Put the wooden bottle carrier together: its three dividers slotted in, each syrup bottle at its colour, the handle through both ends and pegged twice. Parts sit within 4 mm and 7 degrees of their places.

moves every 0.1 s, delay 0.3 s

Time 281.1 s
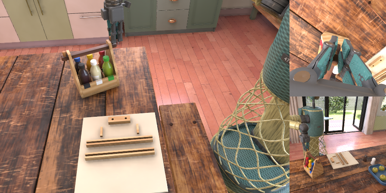C545 R465629470497600501546502411012e539564564

hold
R502516503
R503515504
R503510503
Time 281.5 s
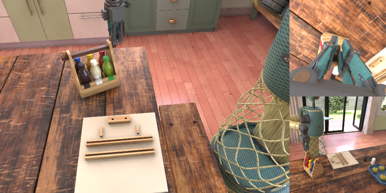C545 R465629470497600501546502411012e539564564

R502506501
R501502500
R500500499501500498514
hold
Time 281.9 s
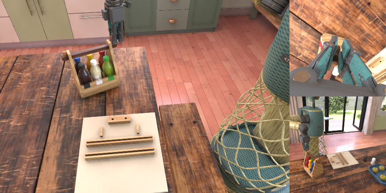C545 R466629470498600501546502411012e539564565

hold
R501499499
hold
R501496499
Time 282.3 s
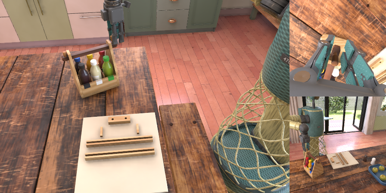C545 R465629470501600502546502411026e538563564

R500491500
R499485499e500498499
R497481498e499498498
R496485497
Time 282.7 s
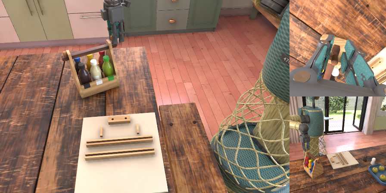C545 R465627470501600502546502411026e539563563

R495491497
hold
R499499499
hold
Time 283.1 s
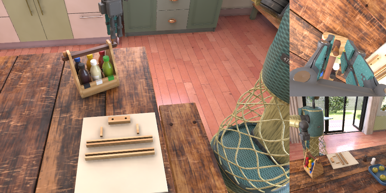C545 R464622470501600502546502411026e538562563

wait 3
R501500500
hold
R501500500
hold
hold
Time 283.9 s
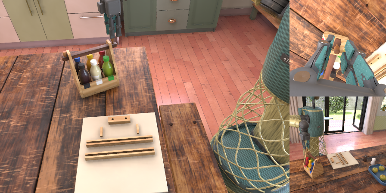C545 R463621470501600502546502411026e538561562

hold
R501499499500500500474
hold
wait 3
R501503499
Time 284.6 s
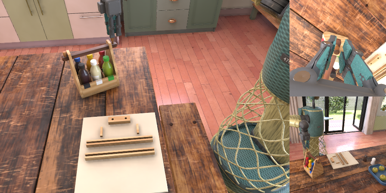C545 R464621470501600502546502411000e538561562

R501506500
R500508501
R500511501
R500515502
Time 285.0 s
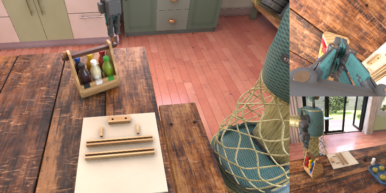C545 R464622469501600502546502411000e538562562

R500518502
R500521503
R500523503
R499523502
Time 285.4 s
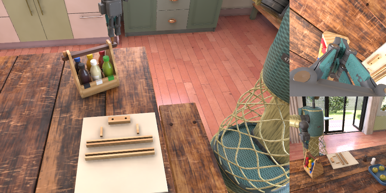C545 R464622469499600502546502411000e538562563

hold
hold
hold
R499520502
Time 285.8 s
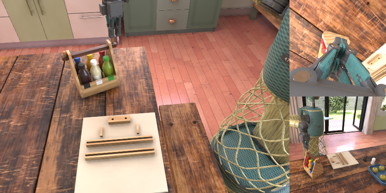C545 R464624470498600501546502411000e538562563

R498523502
R498525502
R498525502
R499525502
R499524502
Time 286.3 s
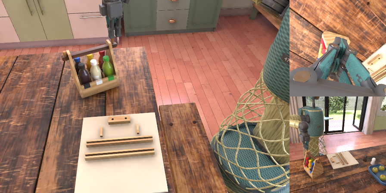C545 R464625470498600501546502411000e538563563

R499523502
hold
R499517502
R499513501
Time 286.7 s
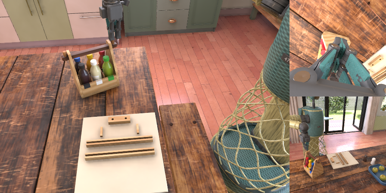C545 R464627470498600501546502411000e538563563

R499508500
R500504500
R500503500
hold
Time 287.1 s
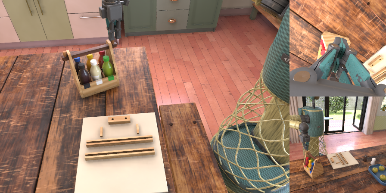C545 R464627470500600502546502411000e538562562

hold
R500497499e499503500
R500489500500500500534
R500475500
R501461499
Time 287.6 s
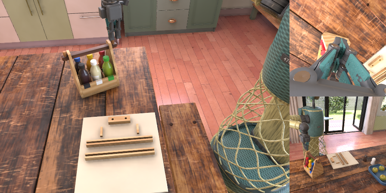C545 R464626470500600502546502411000e538563562

R502455498
R501458499
R500469500e500491496
R500481500e499496497
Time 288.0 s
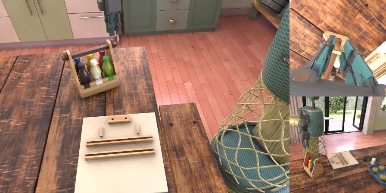C545 R464614470500600502546502411041e539558562

R500493499501500499500
hold
R501500499
hold
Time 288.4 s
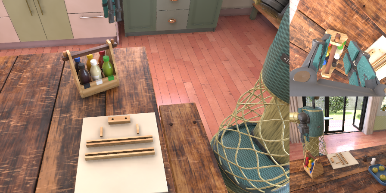C545 R464602470500600502546502411040e539555561

hold
hold
hold
hold
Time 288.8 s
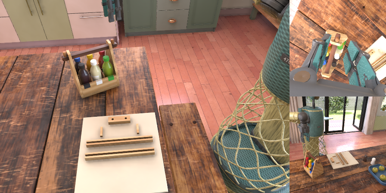C545 R464602470501600503546502411040e539555560

hold
hold
hold
hold
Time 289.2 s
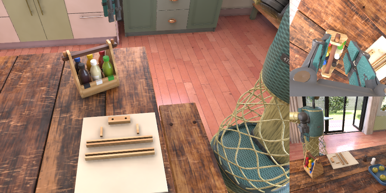C545 R464602470501600503546502411040e539555560

hold
hold
hold
hold
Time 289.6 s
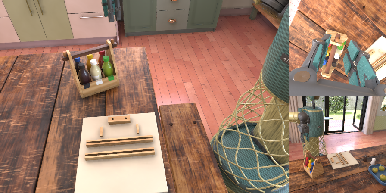C545 R464602470501600503546502411040e539555560

done
